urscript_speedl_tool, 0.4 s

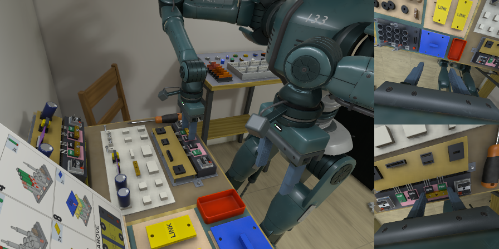R 34 479 672, 0 100 0, -34 0 94, 51. L 177 319 328, 0 100 0, -35 0 94, 62. Base. Camera 534, 4 56 83, 100 -6 0

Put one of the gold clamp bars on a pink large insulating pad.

speedl(in_tool([0.001, 0.000, 0.001, 0.00, 0.00, 0.00]), a=5) # right
rq_move(113) # right
speedl(in_tool([0.000, 0.000, 0.000, 0.00, 0.00, 0.00]), a=5) # left
rq_move(111) # left
set_base([0.000, 0.000, 0.000])
